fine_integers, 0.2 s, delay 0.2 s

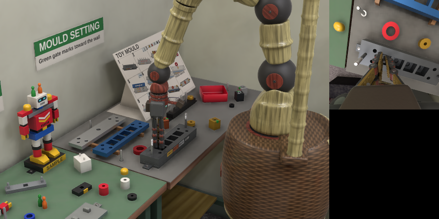R 441 -74 62, 0 2 -100, -3 -100 -2, 8. Base. Camera 149 1698 1017, 14 -90 -42, -99 -15 0
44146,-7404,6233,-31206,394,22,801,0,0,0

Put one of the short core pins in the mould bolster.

44143,-7392,6091,-31200,403,3,1818,7,-21,0
